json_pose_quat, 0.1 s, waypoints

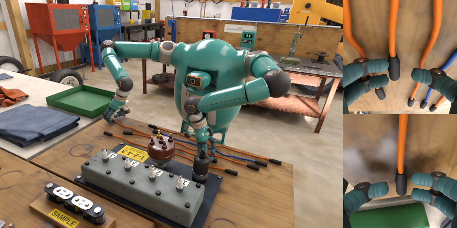R 344 -399 16, 0 -43 -90, 99 -11 6, 27, tips 0 -23 129, 12 22 131, -12 22 131. L 406 171 15, -1 42 -91, -100 5 4, 28, tips 0 23 129, 12 -22 130, -12 -22 130. Base. Camera 1149 331 576, -81 -38 -44, -45 89 4
{"right": {"position": [0.344, -0.399, 0.016], "rotation": [0.165, 0.731, 0.646, -0.144], "gripper": 0.027, "thumb": [0.000, -0.023, 0.129], "index": [0.012, 0.022, 0.131], "middle": [-0.012, 0.022, 0.131]}, "left": {"position": [0.406, 0.171, 0.015], "rotation": [0.143, -0.669, 0.711, 0.163], "gripper": 0.028, "thumb": [0.000, 0.023, 0.129], "index": [0.012, -0.022, 0.130], "middle": [-0.012, -0.022, 0.130]}, "base": [0.000, 0.000, 0.000]}

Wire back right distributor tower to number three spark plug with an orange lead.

{"right": {"thumb": [0.000, -0.022, 0.130]}, "left": {"rotation": [0.142, -0.669, 0.711, 0.163], "index": [0.012, -0.021, 0.131], "middle": [-0.012, -0.021, 0.131]}, "base": [-0.001, 0.000, 0.000]}
